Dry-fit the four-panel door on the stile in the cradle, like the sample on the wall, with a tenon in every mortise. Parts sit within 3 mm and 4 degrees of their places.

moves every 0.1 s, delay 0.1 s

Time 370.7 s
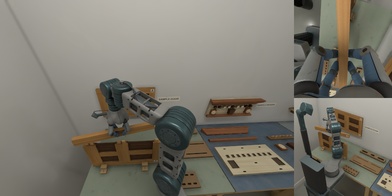C531 R463611342500600500557500582028t500477656i524500657m500524656r477500656e521554300

R500519497500513500500m502449453
R501510499500506500500m502449453
Rm502449453
Rm502449453
Rt501536476m502449453
Rm502449453
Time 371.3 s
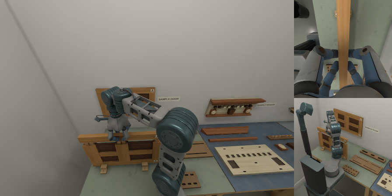C531 R463617342500600500566500575028t500477656i524500657m500524656r477500656e521554299

R500500500m502449453
R500502500500501500500m502449453
R500504500m502449453
R500505500m502449453
Rm502449453
Rm502449454
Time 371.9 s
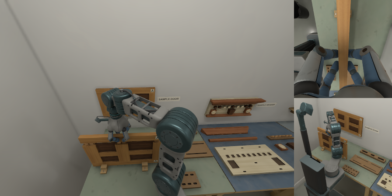C531 R463619342500600500567500574027t500477656i524500656m500524656r477500656e521554299

Rm502449454
Rm502449454r549499456
Rm502449454r549499456
Ri448499452m502449454r549499456
R500500499t501536476i448499452m502449454r549499456
Rt501536476i448499452m502449454r549499456
Rt501536476i448499452m502449454r549499456
Rt501536476i448499452m502449454r549499456
Ri448499452m502449454r549499456
Ri448499452m502449454r549499456
Ri448499452m502449454r549499456
R501498500i448499452m502449454r549499456
R501499501i448499452m502449454r549499456
R501501501i448499452m502449454r549499456
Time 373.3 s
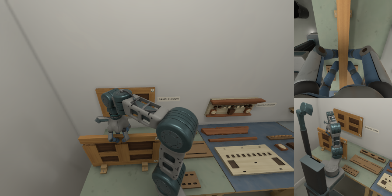C531 R463619341500600500567500574027t500477656i524500656m500524656r477500656e521554299

R500503500i448499452m502449454r549499456
R500503499i448499452m502449454r549499456
R500503499i448499452m502449454r549499456
R500503500t501535476i448499452m502449454r549499456
R500504500t501535476i448499452m502449454r549499456
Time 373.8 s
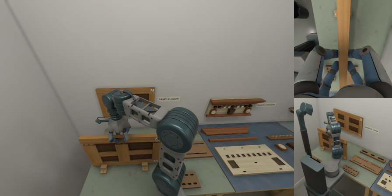C531 R463620342500600500567500574027t500477656i524500656m500524656r477500656e521554299

R500506500i448499452m502449454r549499456
R500509500t501535477i448499452m502449454r549499456
R499512500500500498500t501535477i448499452m502449454r549499456
R499514500t500537474i449500454m500449455
hold
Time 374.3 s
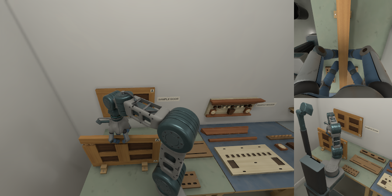C531 R462622342499600501567500574027t500477656i524500656m500524656r477500656e521554300

hold
R499506500
R499498500
R499491500
R500485499
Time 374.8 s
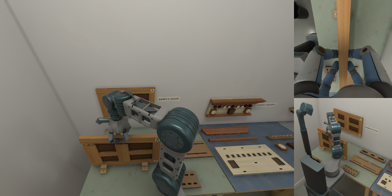C531 R463620342500600500567500574027t500477656i524500656m500524656r477500656e521554299

R500488499
hold
hold
hold
R500501500
